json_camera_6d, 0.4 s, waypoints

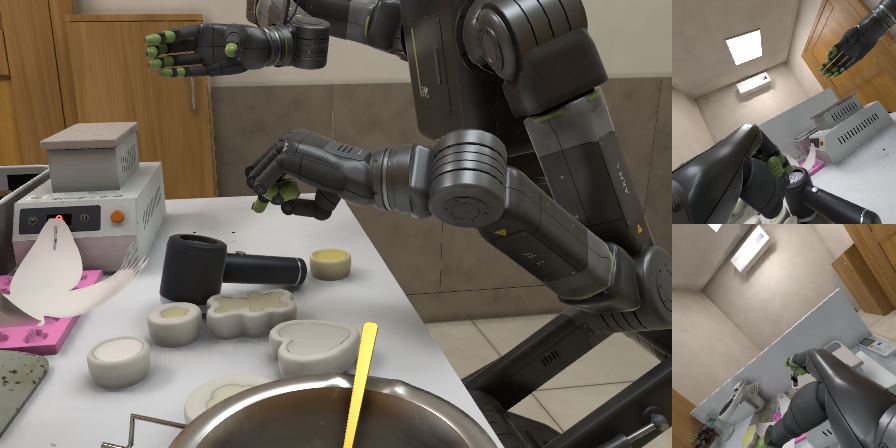R -197 -242 844, -26 41 -88, -96 -14 22, 96, tips 15 -12 123, 21 106 124, 4 106 125, -13 107 122, -28 104 102. L -79 -20 661, -71 54 45, 65 75 12, 0, tips 21 -44 80, 18 -48 125, 6 -44 74, -10 -40 66, -23 -39 59. Camera 284, -1 -96 -28
{"right": {"position": [-0.197, -0.242, 0.844], "rotation": [0.031, -0.903, -0.428, -0.965, -0.139, 0.224], "gripper": 0.096, "thumb": [0.015, -0.012, 0.123], "index": [0.021, 0.106, 0.124], "middle": [0.004, 0.106, 0.125], "ring": [-0.013, 0.107, 0.122], "little": [-0.028, 0.104, 0.102]}, "left": {"position": [-0.079, -0.020, 0.661], "rotation": [0.276, -0.377, 0.884, 0.651, 0.750, 0.117], "gripper": 0.000, "thumb": [0.021, -0.044, 0.080], "index": [0.018, -0.048, 0.125], "middle": [0.006, -0.044, 0.074], "ring": [-0.010, -0.040, 0.066], "little": [-0.023, -0.039, 0.059]}}

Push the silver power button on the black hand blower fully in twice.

{"right": {"position": [-0.197, -0.242, 0.844], "rotation": [0.032, -0.904, -0.427, -0.965, -0.139, 0.224], "gripper": 0.096, "thumb": [0.015, -0.012, 0.123], "index": [0.021, 0.106, 0.124], "middle": [0.004, 0.106, 0.125], "ring": [-0.013, 0.107, 0.122], "little": [-0.028, 0.104, 0.102]}, "left": {"position": [-0.085, -0.009, 0.680], "rotation": [0.335, -0.267, 0.904, 0.640, 0.769, -0.009], "gripper": 0.000, "thumb": [0.021, -0.044, 0.080], "index": [0.018, -0.048, 0.125], "middle": [0.006, -0.044, 0.075], "ring": [-0.010, -0.040, 0.066], "little": [-0.022, -0.039, 0.059]}}
